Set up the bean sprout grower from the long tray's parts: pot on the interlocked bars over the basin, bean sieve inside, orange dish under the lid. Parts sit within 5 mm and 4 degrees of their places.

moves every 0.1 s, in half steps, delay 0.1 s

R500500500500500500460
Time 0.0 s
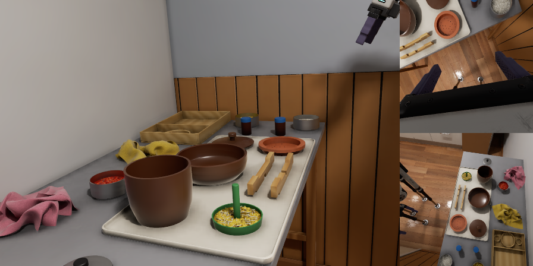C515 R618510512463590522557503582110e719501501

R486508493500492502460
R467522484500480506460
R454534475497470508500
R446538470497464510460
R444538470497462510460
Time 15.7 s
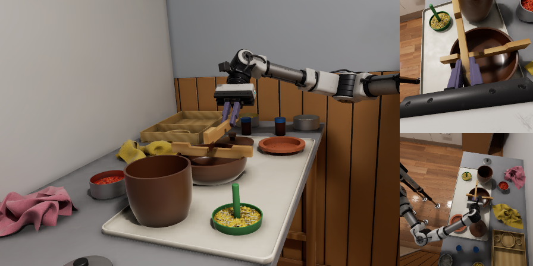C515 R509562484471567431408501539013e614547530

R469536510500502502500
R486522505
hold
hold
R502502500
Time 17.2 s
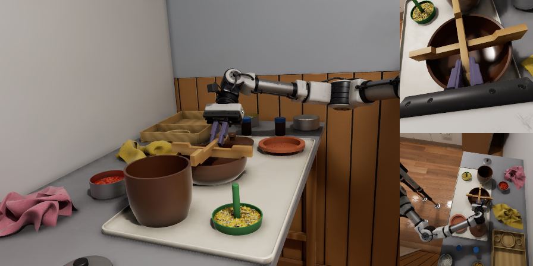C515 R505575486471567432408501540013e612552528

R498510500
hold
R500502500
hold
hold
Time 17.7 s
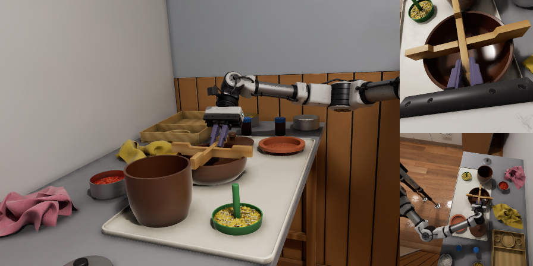C515 R505576486471567432408501540013e612553528

R500502500502500500527
hold
hold
R500502500500500498500
hold
hold
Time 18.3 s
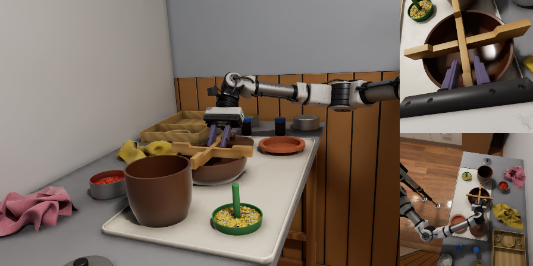C515 R505576486471567432408501540040e612553528

hold
hold
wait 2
R498474498500506500500
R492448493500514500500
R481440479500526500500
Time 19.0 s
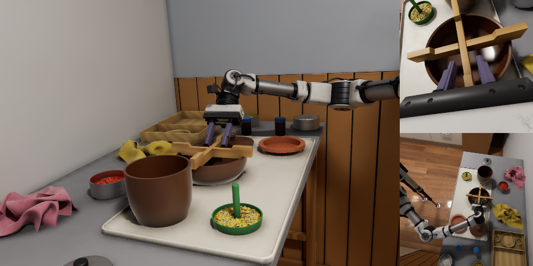C515 R504569485466567434411501546040e612550529

R468448462502534498500
R461458451502538498500
R456464445500540498500
R454472443500540498500
R454476443500538498500
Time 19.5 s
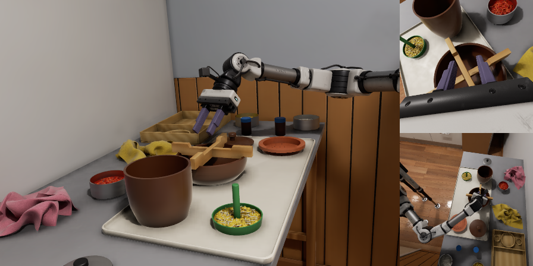C515 R493560473448569449431501572040e609539529

R454480443502538500500
R454482443502540500500
R454486443500540498500
R454490443500540498500e441456456
R454494443502540498500
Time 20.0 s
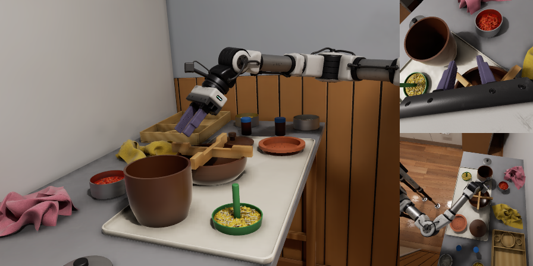C515 R480555457434570472461501592040e596526522

R454496443502540498500
R454500443502540498500
R458504445502540498500
R465514456502534498500
R476520470500528500500
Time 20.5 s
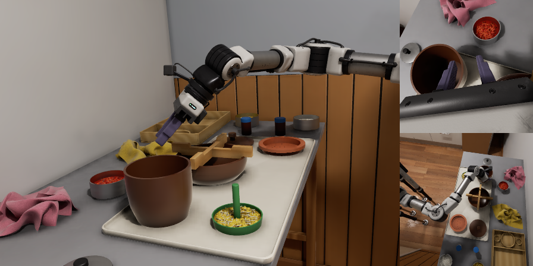C515 R469555443430571497495499600040e580518504

R487516485500516500500
R496506496
hold
hold
R498524498
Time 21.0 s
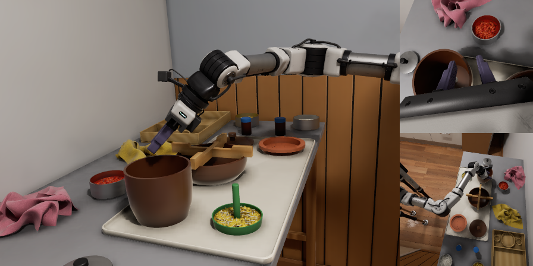C515 R467558441430571502502499600040e577519501

R496546498
R496554498
R498546500
R500538500
R500528500
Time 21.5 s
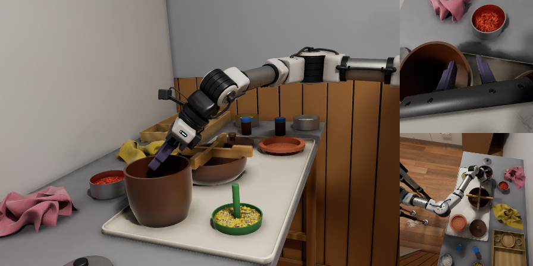C515 R467569440430571502502499600040e576525500

R502516500
R502506500
hold
R500500500500500500460
hold
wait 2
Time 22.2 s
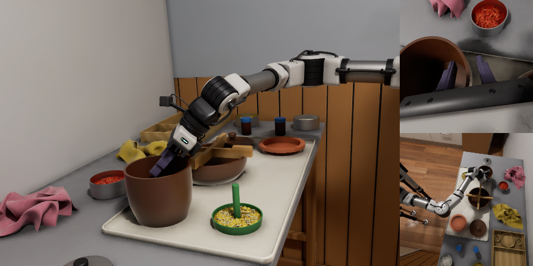C515 R467571440430571502502499600040e576526501

hold
hold
hold
hold
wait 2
R500476500
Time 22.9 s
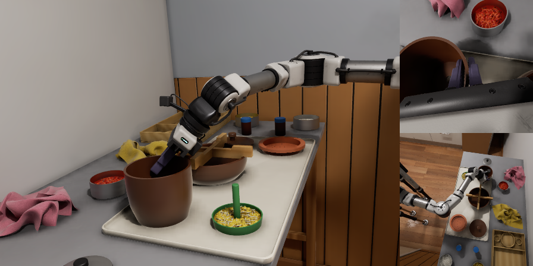C515 R467571440430571502502499600010e576526501

R500448502
R505416508
R515402521
R522404538
R529414548
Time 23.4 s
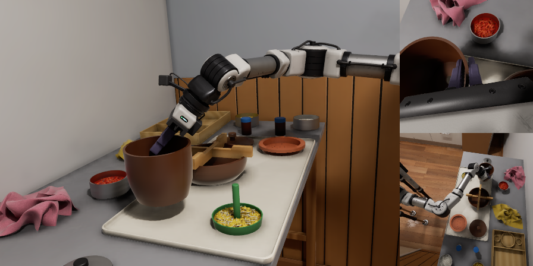C515 R469554444430571503502498600010e580516504

R536428563498502502500
R541440571
R545452579
R547462583
R548474587
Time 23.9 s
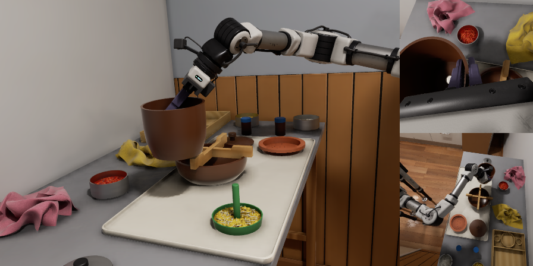C515 R480538464430571503502498600010e594510517

R548484587
R550496589
R548506587
R543520579
R536530564
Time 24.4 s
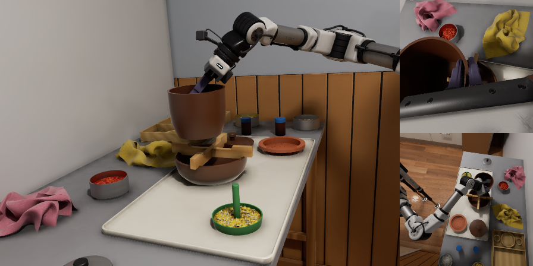C515 R492538485430571503502498600010e613514530

R525536542498502500500
R515534523
R506520506
R504504502496500500500
hold
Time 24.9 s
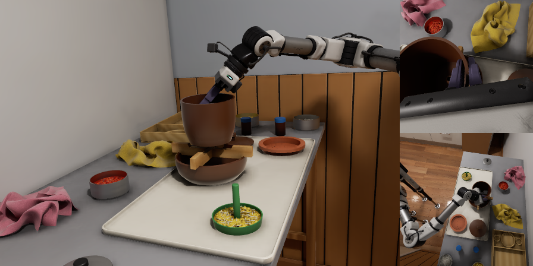C515 R496546494430571504503498600010e618518533

hold
R498506502494502502500
R498516504492502499500
R500520504492502499500
R500516500
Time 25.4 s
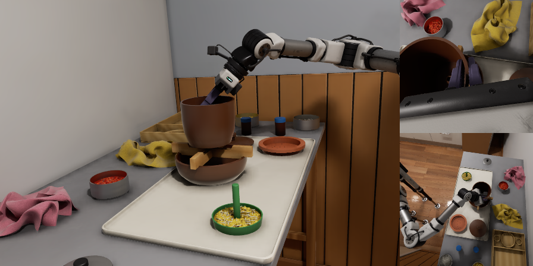C515 R496548494430571503504500600010e618521533

R502514498
R502508500
R502502500
hold
hold
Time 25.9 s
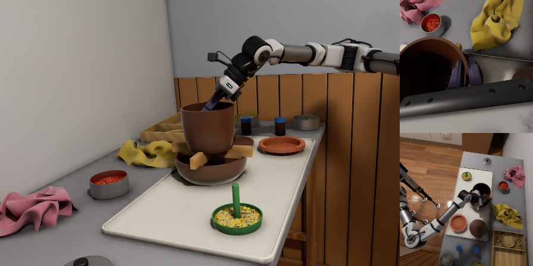C515 R496552494430571502505501600010e619522534

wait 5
R500498498500500500530
hold
hold
R502498500
hold
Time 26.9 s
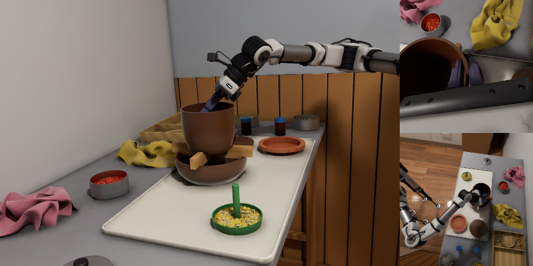C515 R496551494430571503504500600026e618522533

hold
hold
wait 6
R500502500
hold
hold
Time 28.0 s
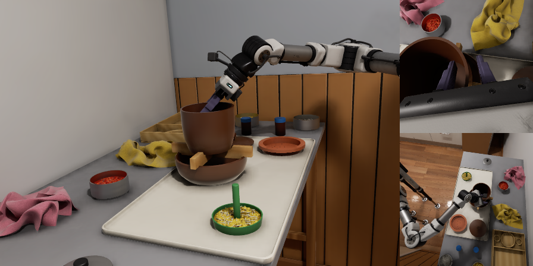C515 R496552494430571502505501600040e619522534

hold
R500472500
R500442498500500498500
R503416488500498496500
R506408474500498494500
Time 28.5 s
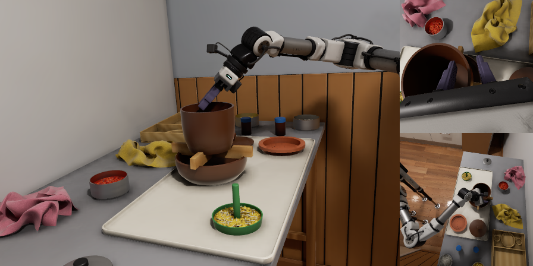C515 R496541493431572502504501600040e617516532

R509416451503498492500
R513434425503496492500
R514462409501496492500
R517488399501498492500
R517512395501498492500
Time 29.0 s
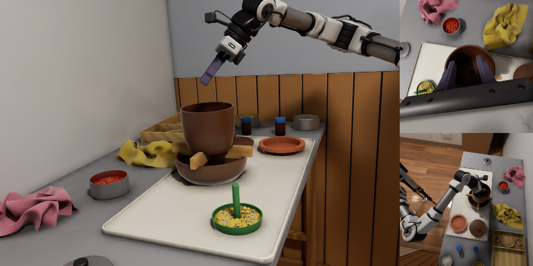C515 R500526473436577501502500600040e609503525

R517526395501498492500
R517536399501498492500
R517544401501496492500
R518550403501496492500
R516552407501498492500
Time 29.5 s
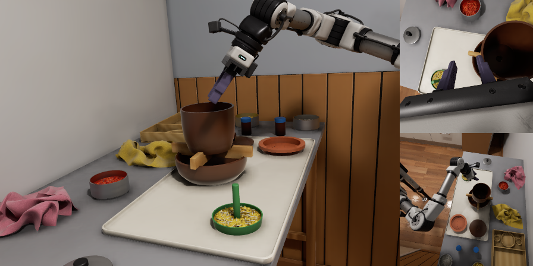C515 R504536446441581500499499600040e597500515

R516556409500498494500
R516560411500498494500
R516564413501498492500
R514564415501496492500
R513564423499496492500
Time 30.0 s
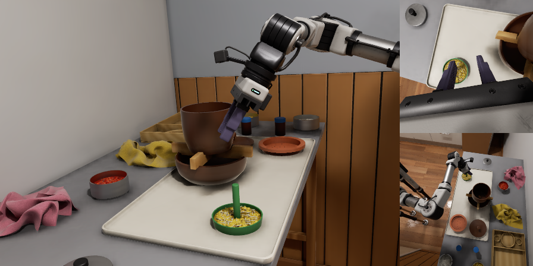C515 R508553421447585500497499600040e583503502

R510562433498498494500
R509554451500498496500
R506542468500498496500
R503524486
hold
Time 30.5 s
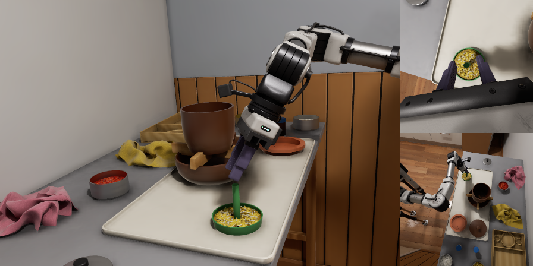C515 R510565410450587499495499600040e576508494

hold
hold
R502516498500500502500
R502530496
R502536498
R500532500
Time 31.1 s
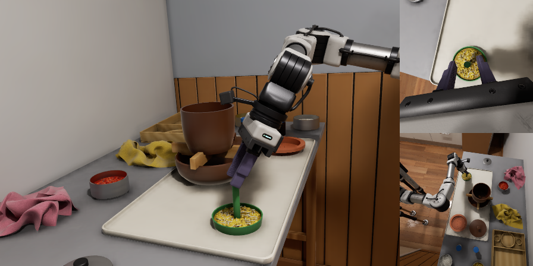C515 R510569409450586498495499600040e575510494

R500526500
R500520498
R502512500
hold
hold
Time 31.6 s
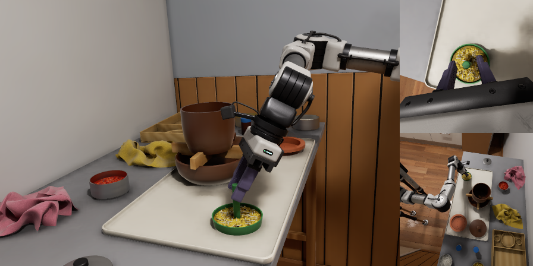C515 R511575409450586498495499600040e574513495

R498500500500500500460
hold
R500500500
hold
hold
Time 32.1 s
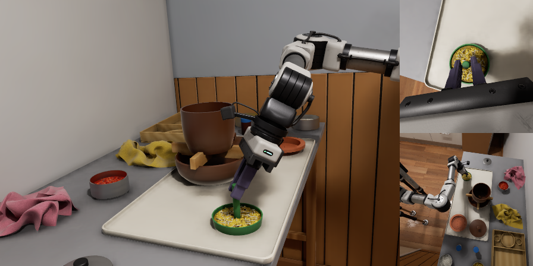C515 R510575409450586498495499600013e574513494

hold
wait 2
R500474500
R500446500
R500420502
R500406502
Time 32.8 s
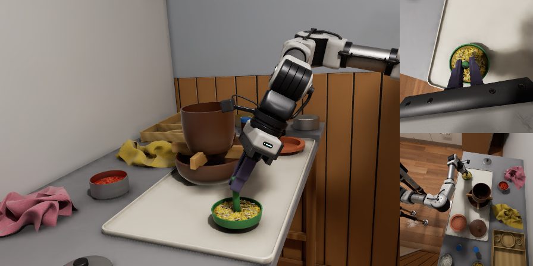C515 R510565409450586498495499600013e576508495

R498400506
R497400514
R494404530500500502500
R491410546e517496523
R490420559e518510531
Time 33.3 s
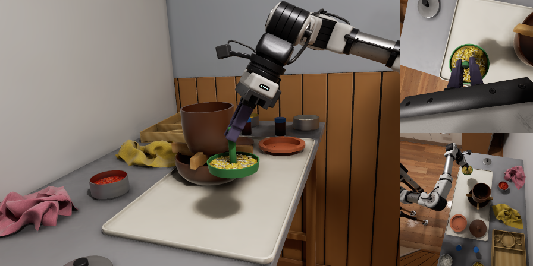C515 R509539415449586498495499600013e581499497

R487430571e526498534
R487438579
R486446585
R484456591
R484462593
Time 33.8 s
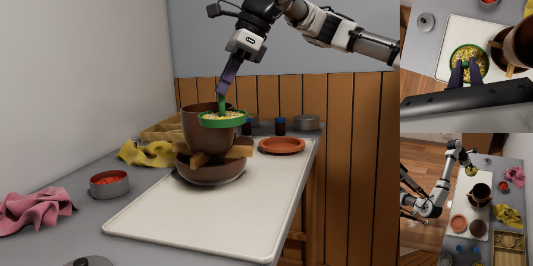C515 R506524435449586498496499600013e590498508

R484470595
R484476597
R483486601500502502500
R483496599
R484508591
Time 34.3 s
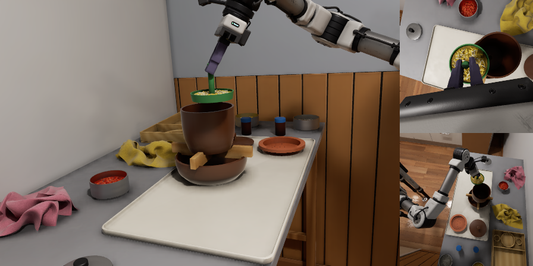C515 R502518461449586499496500600013e599501517

R487518579
R490528553
R494532532
R499522512
hold
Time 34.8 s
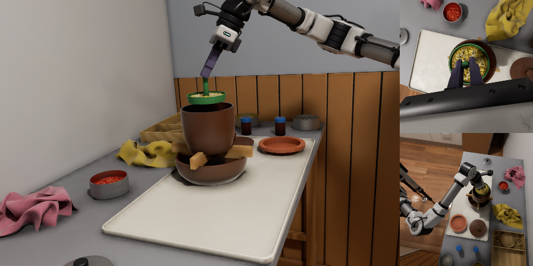C515 R500525477449586499496499600013e603506522

R500500500
hold
R500502500
R500516500500500498500
R498534502e496520504
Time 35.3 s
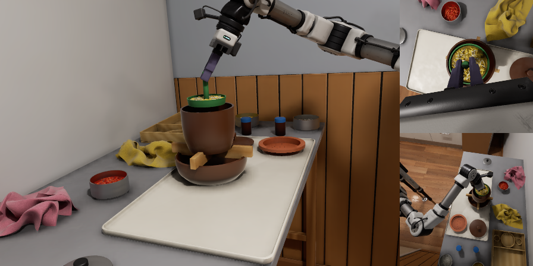C515 R500526477450586499496499600013e603506522

R498554502500500498500e497532508
R500568500
R500568500
R502562500
R502556500
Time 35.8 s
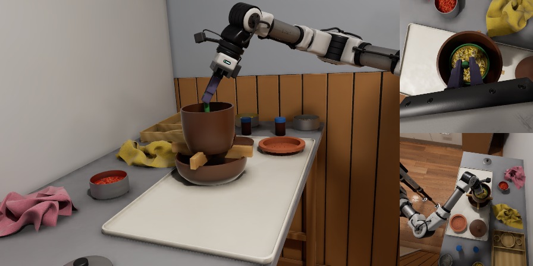C515 R499542477450587499496499600013e603515525

R500548500
R500540500
R500532500
R500524500
R500516500
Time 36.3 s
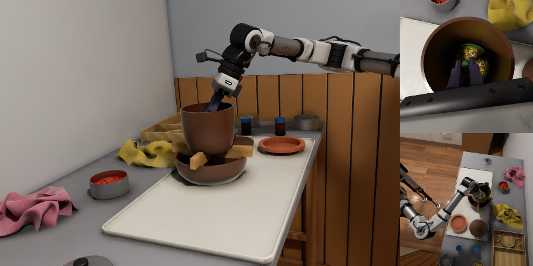C515 R499553477450587499496499600013e604520526

R502508500
hold
R500500500
hold
R500500500500500498527
hold
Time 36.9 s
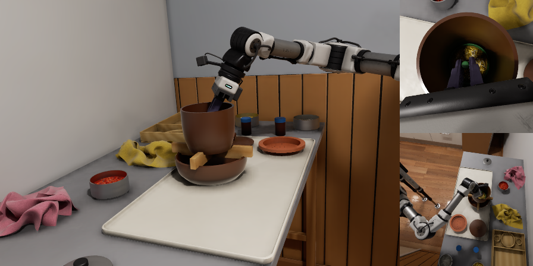C515 R499554477451587499496499600013e604521526

hold
hold
hold
hold
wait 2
R500472500
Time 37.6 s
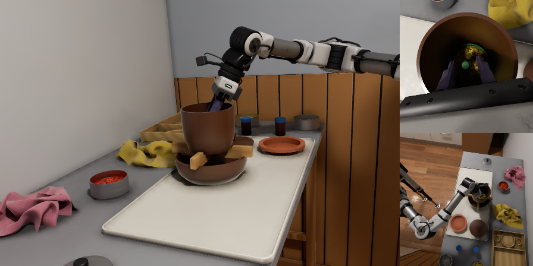C515 R499554477451587499496499600040e604521526

R502442502500500502500
R508420507502502504500
R517418517502506504500
R540438537502510506500
R562464556501512508504e570496537
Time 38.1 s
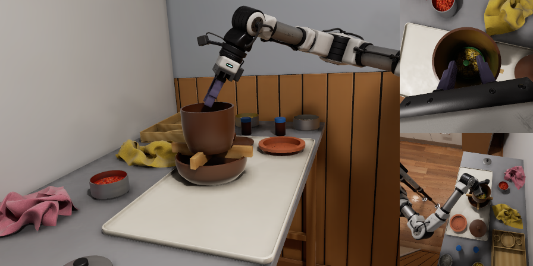C515 R502537480449586501499498600040e609512527

R576490569501512510500e589518546
R581510574501512510500
R581522574501514510500
R581530572501514508500
R580536569501514508500
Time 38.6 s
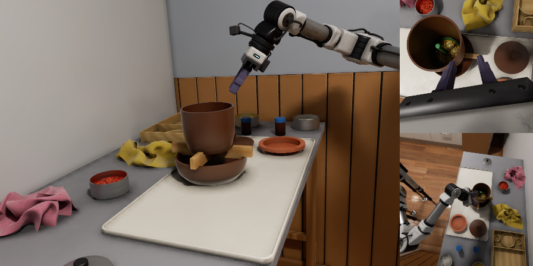C515 R523537499441580509512497599044e636519538

R578542569501514510500
R576546569501514510500
R574550567501514510500
R572554565501512508500
R570558563501512508500
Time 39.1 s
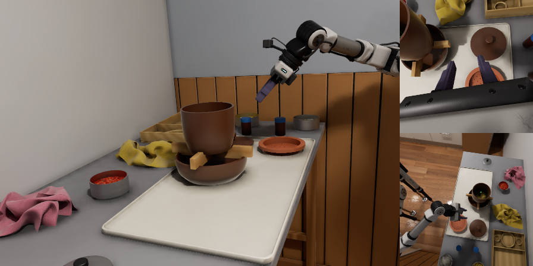C515 R544549517435574518525498597044e666534538

R566564560503514510500
R562570558503514510500
R553574550501514510500
R544574539501512508500
R526564526502510506500
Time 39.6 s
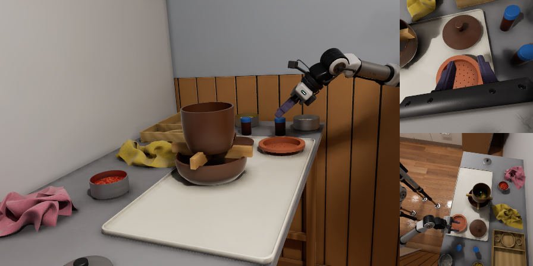C515 R561570533431567529537498593044e690553528

R513550513500508504500
R506528504500504502500
hold
R500500500
hold
